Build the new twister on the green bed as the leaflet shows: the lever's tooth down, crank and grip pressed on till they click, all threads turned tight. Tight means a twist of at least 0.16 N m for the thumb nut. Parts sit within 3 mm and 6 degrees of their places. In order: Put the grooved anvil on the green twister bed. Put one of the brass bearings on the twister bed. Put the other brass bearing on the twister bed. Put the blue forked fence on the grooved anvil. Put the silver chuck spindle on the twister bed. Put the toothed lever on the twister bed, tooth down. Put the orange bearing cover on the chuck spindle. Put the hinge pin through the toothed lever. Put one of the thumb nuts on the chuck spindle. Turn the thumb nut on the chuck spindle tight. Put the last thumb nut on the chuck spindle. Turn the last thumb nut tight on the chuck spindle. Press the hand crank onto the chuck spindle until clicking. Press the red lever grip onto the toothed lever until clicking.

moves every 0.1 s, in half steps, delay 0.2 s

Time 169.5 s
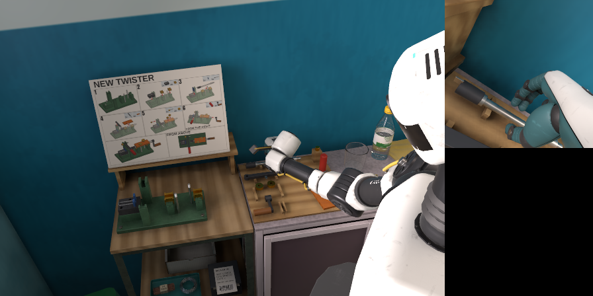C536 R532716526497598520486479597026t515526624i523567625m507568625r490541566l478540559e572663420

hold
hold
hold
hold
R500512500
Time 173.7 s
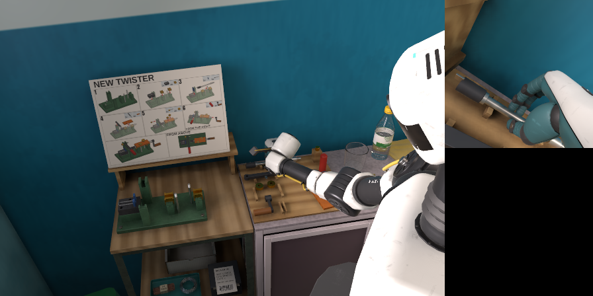C536 R532719527497598520486479597011t516532624i524558625m508559626r491540557l478540552e570662421

Rt500496500m499506499r500499504l501499505
Rm499501500r500500505l500499503
Rm499499500l500500503
Rr499501503l500500502
Rr499500502
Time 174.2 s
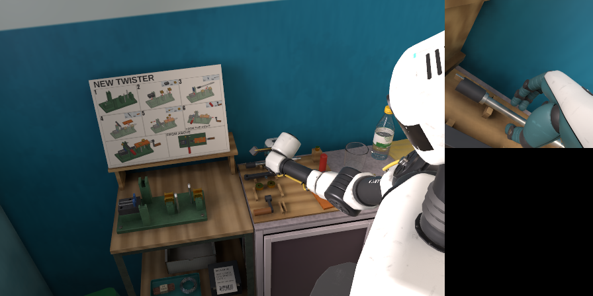C536 R532719527497598520486479597027t516526624i524567625m507568625r491540563l479540557e570662421

Rr500500502l500500502
Rl500500501
hold
Rl500499501
hold
R500498497
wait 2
R502494496
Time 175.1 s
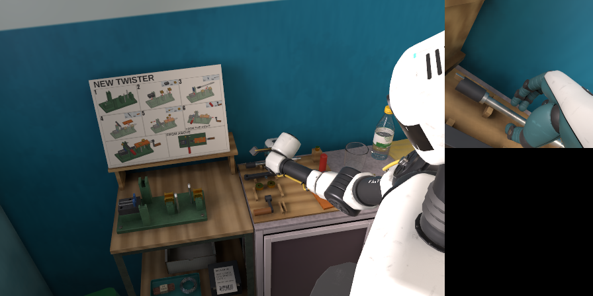C536 R532719527497598520486479597026t516526624i524567625m507567625r490540566l478539560e570662421

hold
R502492496
R500480494
R501466492
R502458490
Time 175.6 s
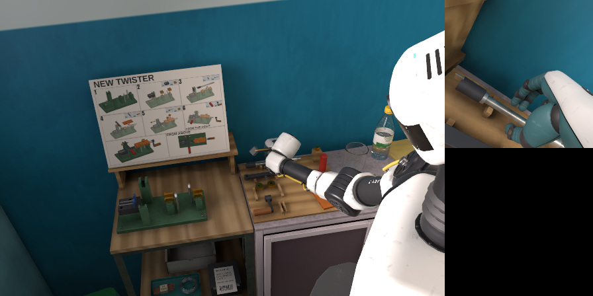C536 R532719526497598520486479597026t516526624i524567625m507567625r490540566l478539560e570662421

R504460489
R503474492
hold
R500494497
hold
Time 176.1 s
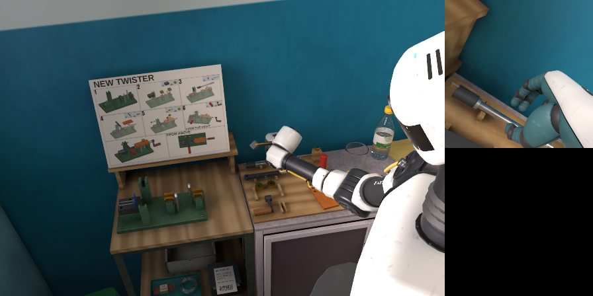C536 R532712525497598520486479597026t516526624i524567625m507567625r490540566l478539560e575663420

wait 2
R499510498
R498526501
R497536503
R498532504
R500518500
hold
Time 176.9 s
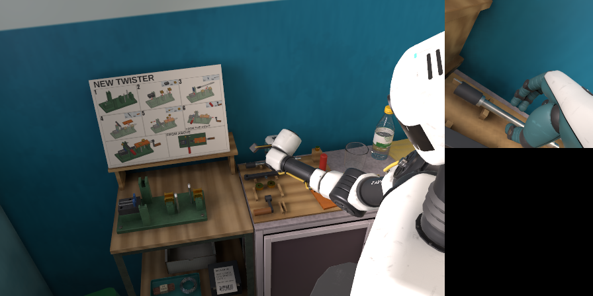C536 R532718526497598520486480597026t516526624i524567625m507567625r490540566l478539560e570662420

hold
hold
hold
R500496497t499504500i500496500m500495500
hold
Rt500504500i500496500m500495500
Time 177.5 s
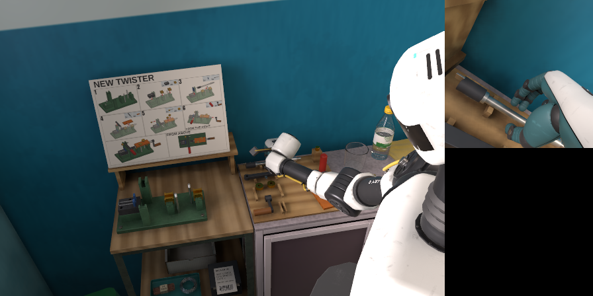C536 R532719526497598520486479597026t516526624i524567625m507567625r490540566l478539560e570662420

Rt500504500i500496500m500495500
Ri500496500m500495500
Rt500503500i500496500m500495500
Rt500504500i500495500m500495500
Rt500504500i500495500m499500500
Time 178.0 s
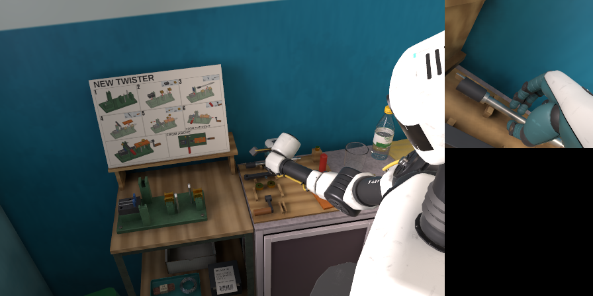C536 R532719526497598520486479597012t515532624i524560625m507559625r490540566l478539560e570662420

Rt500499500i500495500
Rt501506498i499498499m499495498l501500499
Rt502518493i498492496m500489495r500500497l501501498
Rt503529488i497488494m499485493l501500497
Rt503530487i497486494r500500497l501500497
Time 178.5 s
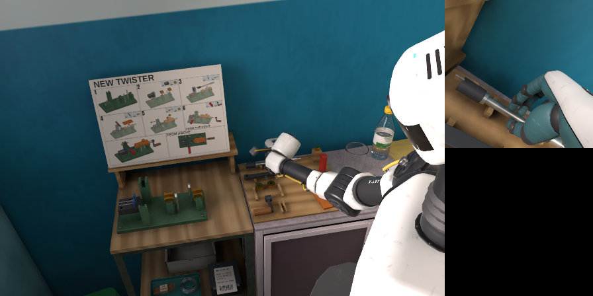C536 R532719526497598520486479597009t515533624i524557626m506558625r490540566l479539560e570662420

Rm499486493r500500497l501500497
Rt504529487r500500497
Rr500500497l500500498
Rr500500497l500500498
hold
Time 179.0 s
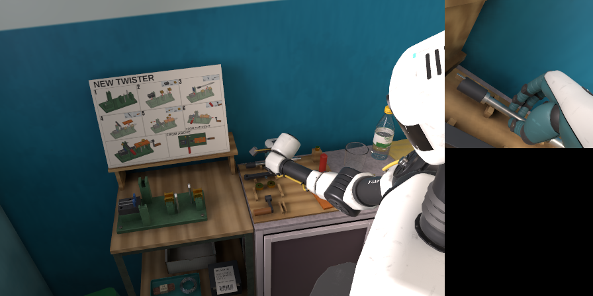C536 R532719526497598520486479597006t515535624i524556625m505556625r491540561l480539555e570662420

Rm500485492r499501497l500501498
hold
R502494499
Rr500501499l500501499
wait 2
R502478496r500502499l500501499
R502462496
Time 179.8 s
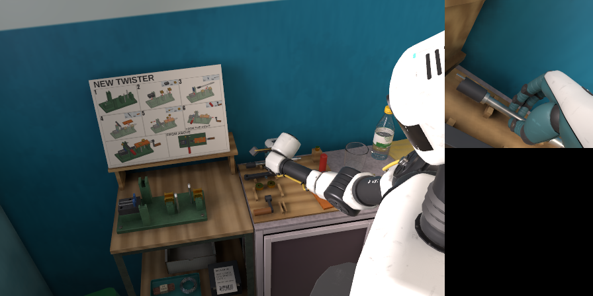C536 R532719527497598520486479597006t515535624i524556625m505556625r490541557l478541551e569662421

R499448487502498499500
R496448471500494497500
R484452442500486497500
R468460419500482497500
R443466409500482497500
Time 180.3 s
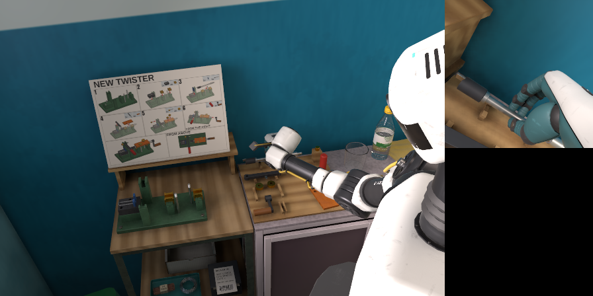C536 R531711523498598521484479596006t515535624i524556625m505556625r490543556l478542551e576664420

R420468413500486500500
R401466424500494500500
R392464435498502501500
R387462445500508503500
R386464449500510503500
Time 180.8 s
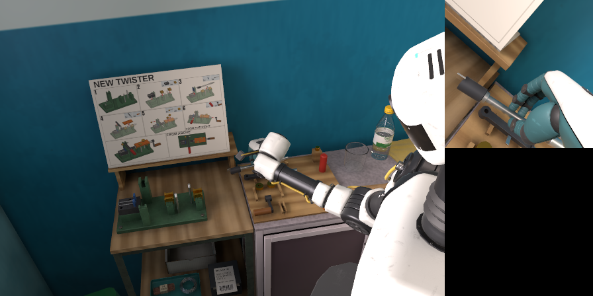C536 R514704504497598521473479594006t515535624i524556625m505556625r490543556l478542551e578671412

R387466450500510503500
R386464449500510503500
R387466448500508503500
R386470446500506503500
R387478442500506500500t502528487
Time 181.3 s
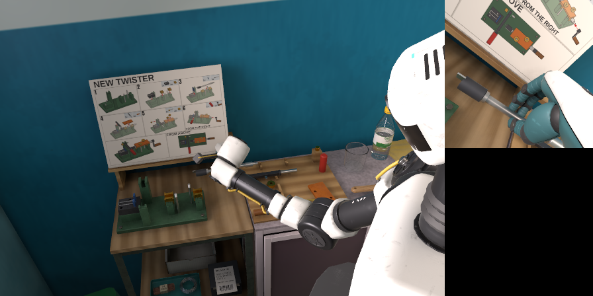C536 R483695491496598521482479596006t515535624i524556625m505556625r490543556l478542551e546669401

R389484441500504500500
R399498440
R411512445
R440532457
R468540472
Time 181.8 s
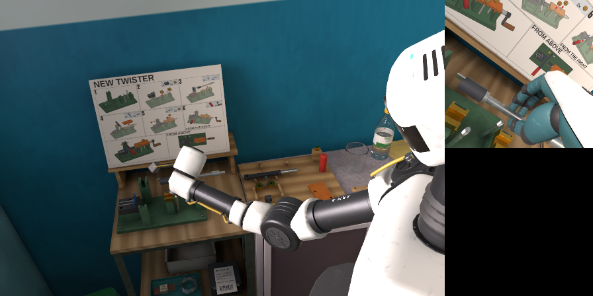C536 R459694478497598520485479597006t515535624i524556625m505556625r490543556l478542551e528660394

R491530487
hold
hold
hold
hold
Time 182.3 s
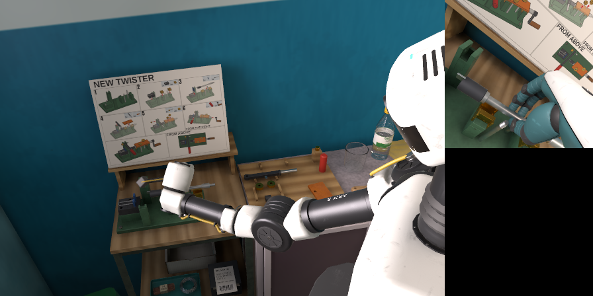C536 R453701474497598521485479597006t515535624i524556625m505556625r490543556l478542551e523657392

R500496497
R502498496498502501500
R500498494
R500498494
R500500494
R502504496
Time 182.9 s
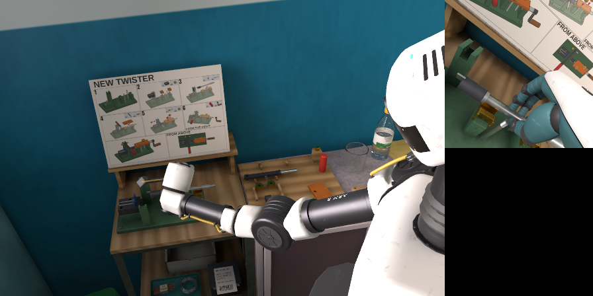C536 R453702473497598520486480597006t515535624i524556625m505556625r490543556l478542551e523657392

R502506496
R502508496
R502506496
R500506497
R500506497
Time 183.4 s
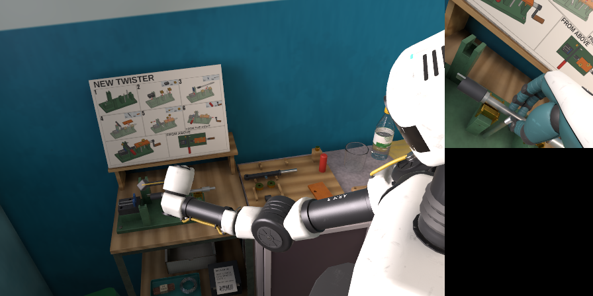C536 R453704473497598520486480597006t515535624i524556625m505556625r490543556l478542551e523657392

R500508497
R502506496
hold
hold
hold
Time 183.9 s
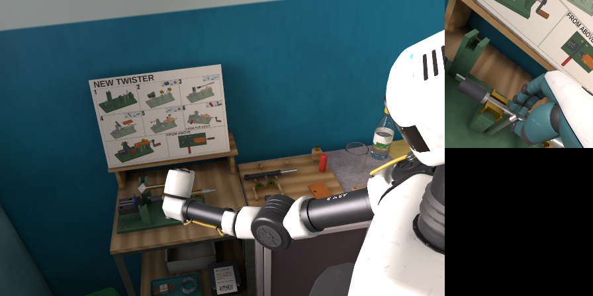C536 R453707473497598520486480597006t514535624i524556625m505556625r490543556l478542551e523656392

hold
hold
R502496496
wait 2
R502498496t501515495i498493497m500492496
Rt500499500i500499500m500499500
Rt500498500i500502500m500502500
Rt500496500i500504500m500504500
Rt500494500i500507500m500507500r500499502l500499501
Ri500507500m501507500r500497503l501497503
Rt501498500i500504500m501504500r500498506l500499504
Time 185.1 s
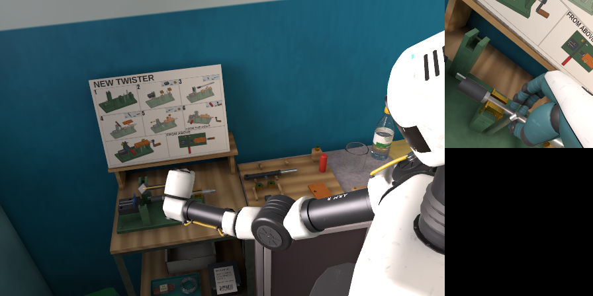C536 R453708473496598520486480597015t514531624i523561625m505561625r490543556l478542551e523656392

Ri500501500r500499504l500499503
Rl501499506
Rr500500502
hold
Rm501500500r500500502
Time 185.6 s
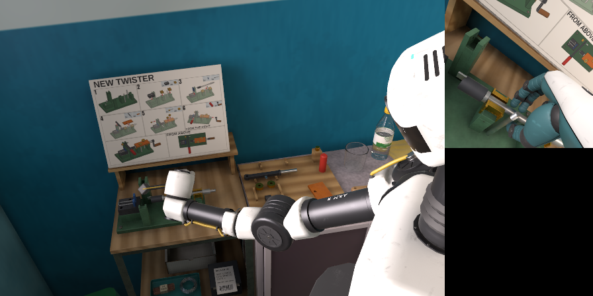C536 R453708473496598520486480597021t515529624i524565625m506565626r490541562l479539557e523656392

Rr500500502
R500492497t500497501i500503500m500503500r500500502
R502478493r500500502
R503462492
R506448492501498502500t500499500
R513442499502498506500
R540448521505496517500
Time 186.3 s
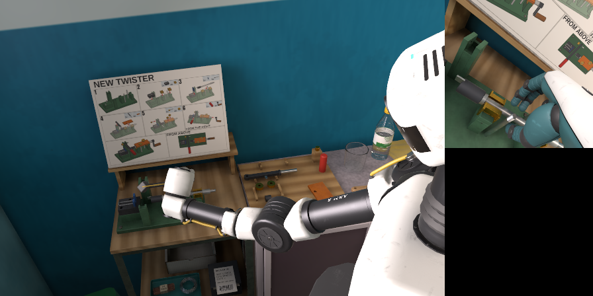C536 R453703472496598520486480597027t515526625i524568625m506568626r490540566l479539559e524658391

R571458547505494527500
R600480562504492531500
R614494562504490531500
R620506557501488528500
R620508554498488525500
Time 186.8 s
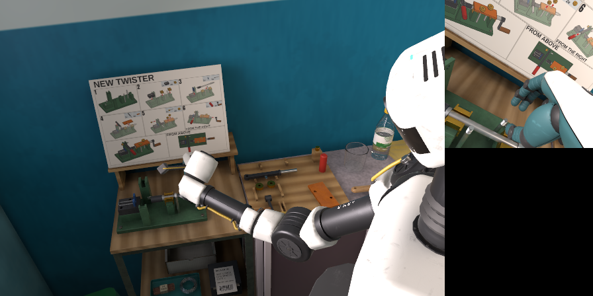C536 R467694482477595522485474596027t515526625i524568625m506568626r490540566l479539559e544671395

R620508551496490522500
R622510550495490518500
R622510547492490512500
R623508546489490509500
R623508543487494506500
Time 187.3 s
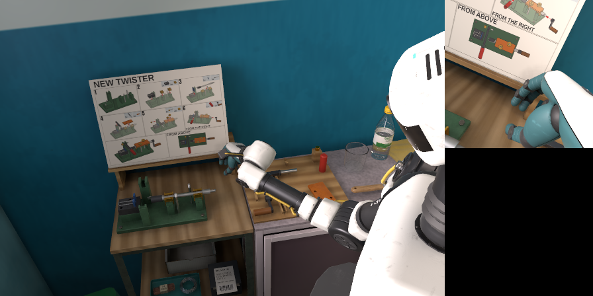C536 R496697495458589517482473595027t515526625i524568625m506568626r490540566l479539559e581673408

R621506543484496503500
R622506542482498500500
R622506542482502497500
R625508539482506495500
R622510536482508495500
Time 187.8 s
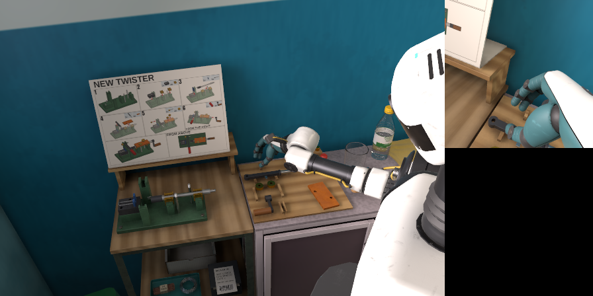C536 R523700505454589505478483596027t515526625i524568625m506568626r490540566l479539559e605659419

R616512531483508493500
R602520525486508493500
R562532512490506495500
R517542501496504498500
R495532494
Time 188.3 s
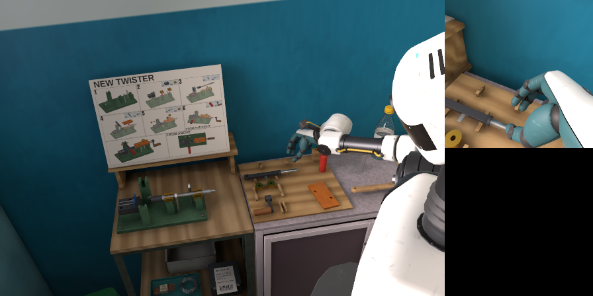C536 R554704515458590494484499599027t515526625i524568625m506568626r490540566l479539559e620639426

R493512495
hold
hold
hold
R490518495
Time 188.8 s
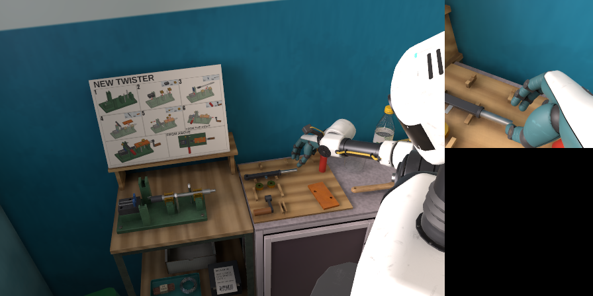C536 R555710515458591494485500599027t515526625i524568625m506568626r490540566l479539559e617644424

R481538493
R474552491499500498500
R475544493
R483528493
hold
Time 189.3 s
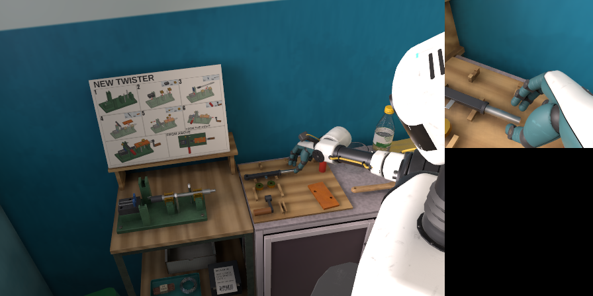C536 R552718514458591493485501599027t515526625i524568625m506568626r490540566l479539559e612652422

hold
R500496497
hold
Rt500506500i500495500m500495500
hold
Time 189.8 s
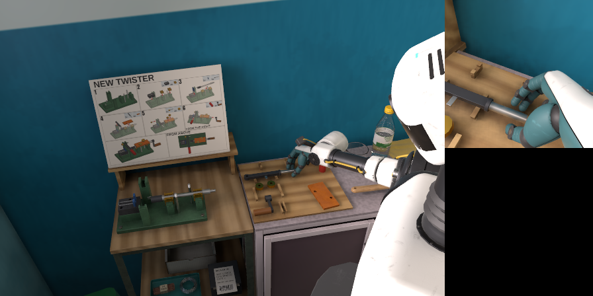C536 R550721514459591493485501599027t515526625i524568625m506568625r490540566l479539559e608655421

Rt500506500i500495500m500495500
Rt500505500i500495500m500495500
Rt500505500i500495500m500495500
Rt500505500i500495500m500495500
Rt500500499i500499500m500495500
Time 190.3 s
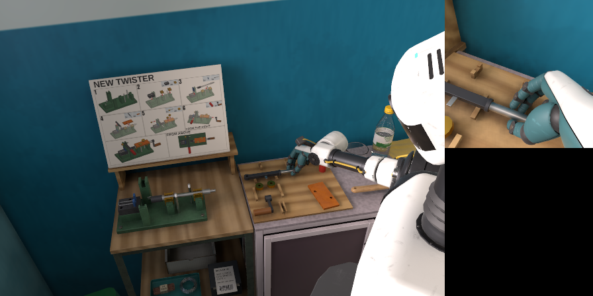C536 R550721514459591493485501599012t515534625i524560626m506560626r490540566l479539559e608655421

Rt500504498i500498499m500498499
Rt501511496i499495498m500496497r500500499l500501499
Rt502519494i499492497m500494496r500500497l500500497
Rt502520493i498491497m500493496
Rt502518494r500500497l501500497
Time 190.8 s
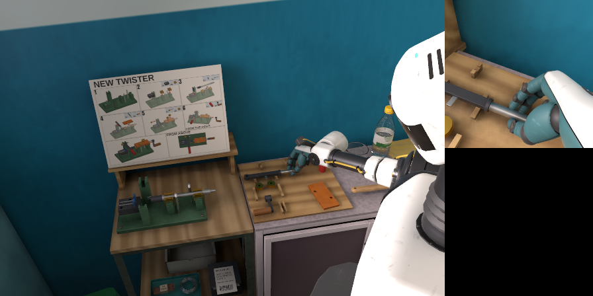C536 R550721514459591493485501599009t515535624i524559625m506558625r490540565l479539559e608655421

Rr500500497
Rl501501498
Rr500500497l500500498
hold
Rm499492497r499500497l500500498
R497494497
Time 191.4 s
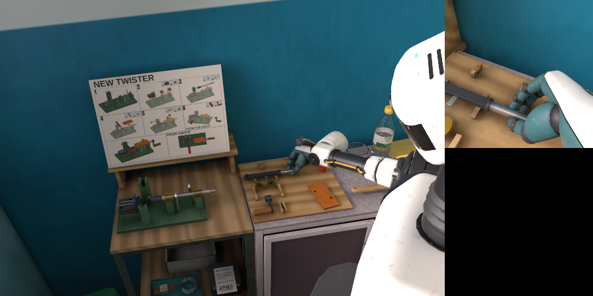C536 R550721514459591493485501599008t515536624i524559625m507558625r491540559l479539554e608655421

hold
Rr500501499l500501499
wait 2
R495472497502500496500r500501499l500501499
R490446495502500490500
R485424495502500487500
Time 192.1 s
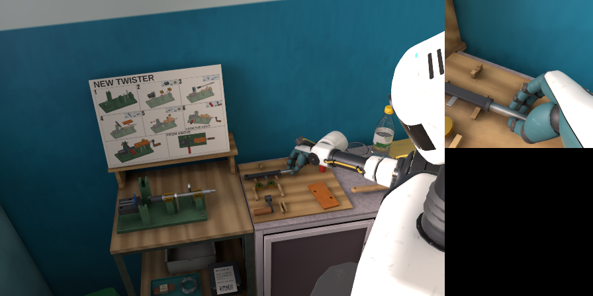C536 R550720514459591493485501599008t515536624i524559625m506558625r490541557l478541552e608655421

R481420493501500486500r500502499
R473416494502500485500
R466418492502500485500
R458422492502500485500
R452426491501500486500i498489496m500495497
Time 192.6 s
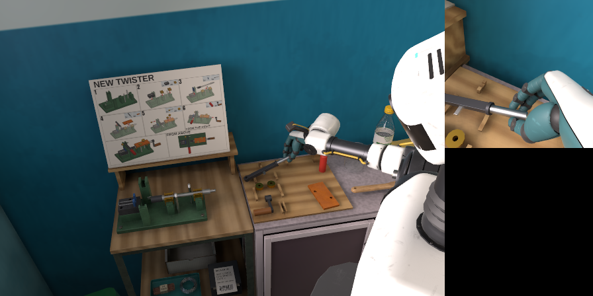C536 R545701513470595495486500599006t515537624i524560626m506556625r490543556l478541551e612648425

R448430490501500486500
R443436489501500486500
R436442487502500485500t503514495i498488496m500498499
R431448489502500485500
R428454488502500485500
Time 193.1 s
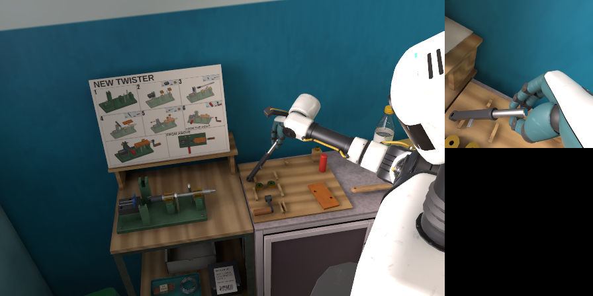C536 R534687511481598497486501599003t514539623i524560626m506554623r490543556l478541551e602651427

R426460485504498486500i498487495m500499500
R423466485504498486500
R423472485502500485500
R430478487502500487500t505513496i496486495
R441486488502500490500t506512496i496487495m500497499
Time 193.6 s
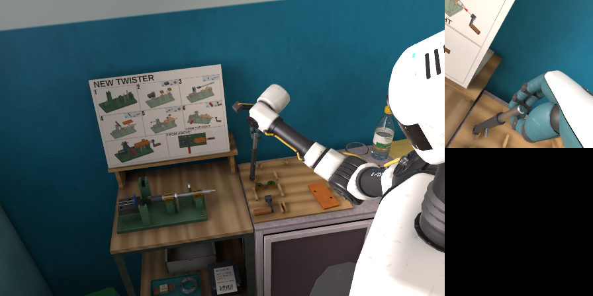C536 R516678509494600499486500599001t513540623i525560626m506553623r490543556l478541551e573657425

R465490491502500493500
hold
hold
hold
hold
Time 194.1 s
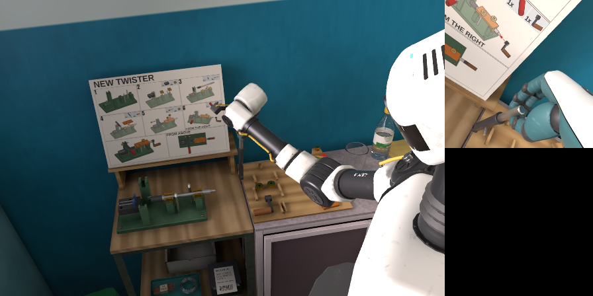C536 R506677507501600499486501599001t514539623i524560626m506551623r490543556l478541551e555655422

R500478497
R502460496
R509442495501498502500
R519434494501494502500t506513495i498485494m500500499
R544422493501484502500
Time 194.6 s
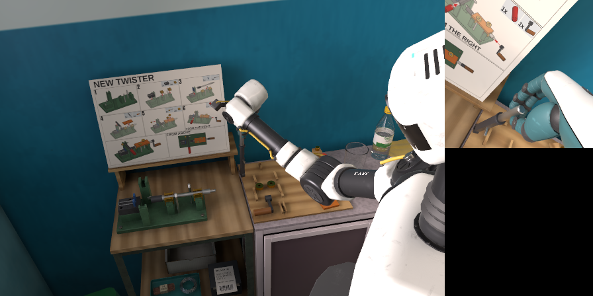C536 R506672508500600500486500599001t514539623i524560626m506551623r490543556l478541551e555654423

R566412490500476503500
R579408487501472502500
R579410484501472502500
R566424484500476500500t506512496i496486495m500499500
R551440485500482500500
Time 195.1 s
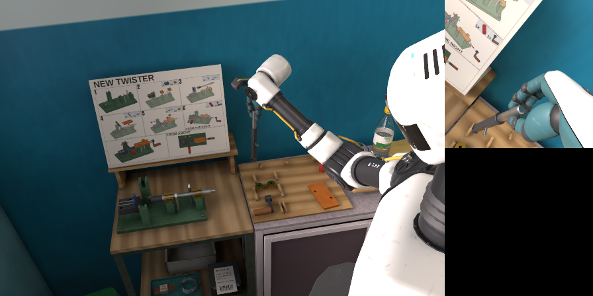C536 R522652506499600501468498595001t514539623i525560626m506551622r490543556l478541551e576648433

R528464489499490498500
hold
hold
hold
hold
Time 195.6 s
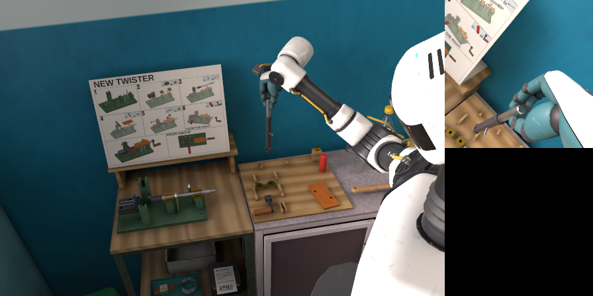C536 R528644504499600501460499592001t515539624i524560626m506550622r490543556l478541551e588641436

hold
hold
R502494496
R502494496
R502494496
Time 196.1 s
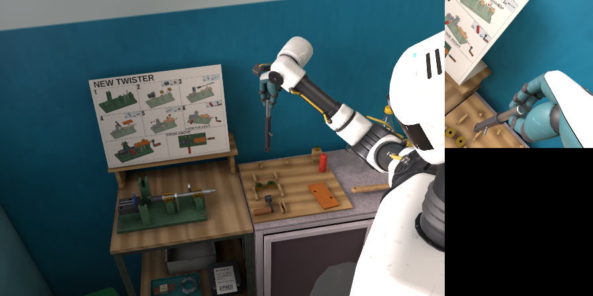C536 R528645504499600501460499592001t515539624i524560626m506550622r490543556l478541551e588641436

hold
hold
B501501503
B504502513
B508504528
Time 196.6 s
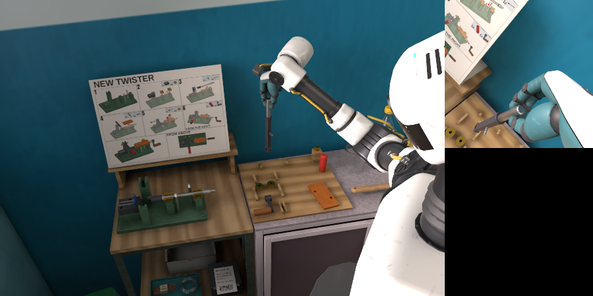C536 R528645504499600501460499591001t515539624i524560626m506550622r490543556l478541551e588641436

B512506542
B515508554
B517510563
B520512570
B521512573
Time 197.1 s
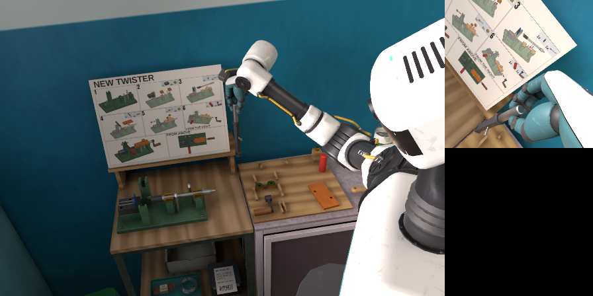C536 R491645497499600500445499584001t515539624i524560626m506550622r490543556l478541551e561641439

B520512573
B519511570
B518510564
B515508555
B512507543
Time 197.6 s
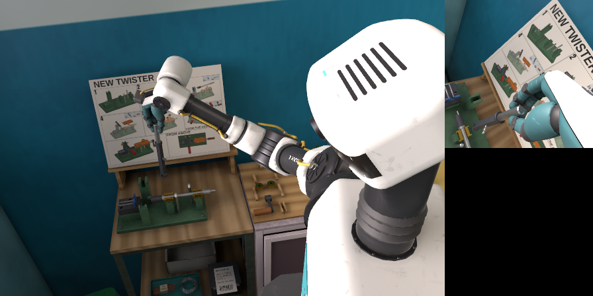C536 R440645475499600500427499568002t515538624i524560626m506550622r490543556l478541551e526641437

B509504530
B504502515
hold
R507494499500500503500t504512496
hold
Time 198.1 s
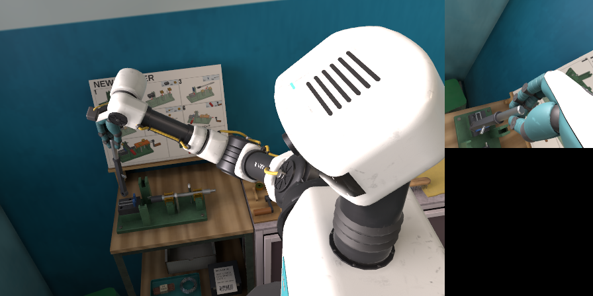C536 R417645460500600500419499559002t515538624i524560626m506550622r490543556l478541551e504640432

hold
hold
R501494526500490500500
R508494560502480499500
R517500592500470500500
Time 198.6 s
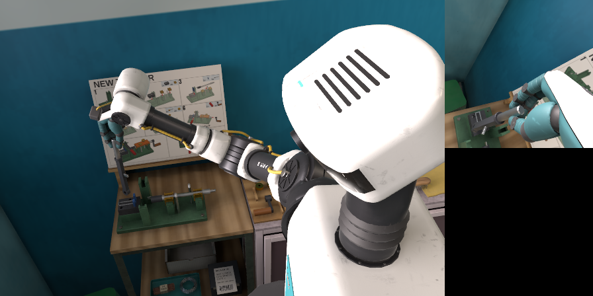C536 R418645462498600500418499557002t515538624i524560626m506550622r490543556l478541551e505640433

R522508598501466502500
R523522584501472504500
R518530554501480504500
R510522523501490502500
hold
